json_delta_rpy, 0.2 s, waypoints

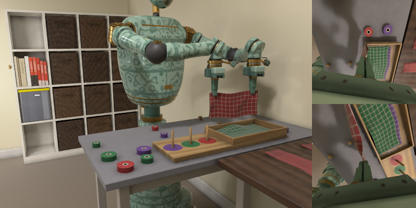R 440 24 964, 1 -1 -100, 87 -49 1, 2. L 533 195 964, 0 -1 -100, 88 -48 0, 2. Base. Camera 1181 -948 1155, -75 63 -20, 64 77 -2

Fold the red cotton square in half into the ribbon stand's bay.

{"right": {"position": {"x": 0.7, "y": -0.9, "z": -0.3}, "rotation": {"roll": 0.0, "pitch": 0.1, "yaw": -0.2}, "grip": 0.00}, "left": {"position": {"x": 0.5, "y": -0.9, "z": -0.1}, "rotation": {"roll": 0.1, "pitch": 0.0, "yaw": 0.0}, "grip": 0.00}, "base": {"forward": 0.1, "left": -0.1, "turn_left": 0.0}}
